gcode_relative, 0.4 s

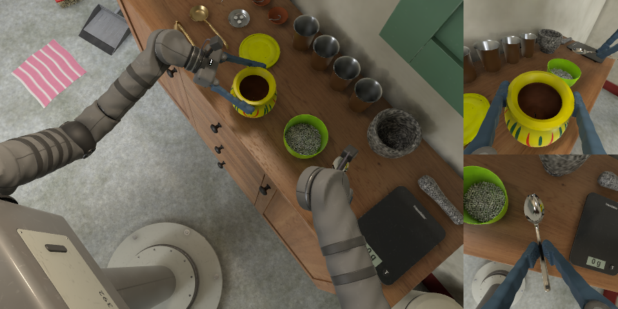R 594 -175 894, 33 -7 -94, 38 -90 20, 7. L 642 157 896, 51 -75 -42, -83 -56 0, 115. Camera 311 -148 1772, 18 22 -96, 76 -65 -1

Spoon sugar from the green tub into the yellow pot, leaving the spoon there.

T1 G91 G1 X10.3 Y11.1 Z16.0 A-10.0 B4.0 C11.4 S0.0
T2 G91 G1 X0.0 Y0.0 Z0.0 A0.0 B0.0 C0.0 S107.0
